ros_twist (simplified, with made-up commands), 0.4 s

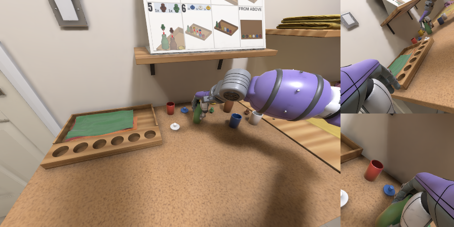R 594 -274 58, 14 0 -99, 99 0 14, 35, tips 15 19 125, 24 69 125, 6 68 126, -10 42 58. L 414 389 98, 24 -24 -94, -66 67 -34, 51, tips 15 -14 124, 21 -80 125, 4 -80 125, -13 -81 122. Base. Head -17 36. Camera 215 -26 370, 77 -24 -59, -29 -96 0

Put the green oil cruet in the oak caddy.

right_twist: {linear: {x: -0.040, y: 0.044, z: 0.072}, angular: {x: -0.02, y: 0.00, z: 0.02}}
right_gripper: {position: 0.020}
right_thumb: {thumb_x: 0.001, thumb_y: 0.012, thumb_z: -0.004}
right_index: {index_x: 0.000, index_y: -0.003, index_z: 0.000}
right_middle: {middle_x: 0.000, middle_y: -0.003, middle_z: -0.002}
right_ring: {ring_x: 0.000, ring_y: 0.002, ring_z: -0.004}
left_twist: {linear: {x: 0.000, y: 0.000, z: 0.000}, angular: {x: 0.00, y: 0.00, z: 0.00}}
left_gripper: {position: 0.051}
left_thumb: {thumb_x: 0.000, thumb_y: 0.000, thumb_z: 0.000}
left_index: {index_x: 0.000, index_y: 0.000, index_z: 0.000}
left_middle: {middle_x: 0.000, middle_y: 0.000, middle_z: 0.000}
left_ring: {ring_x: 0.000, ring_y: 0.000, ring_z: 0.000}
cmd_vel: {linear: {x: 0.000, y: 0.000}, angular: {z: 0.000}}
head: {pan: 0.00, tilt: 0.00}
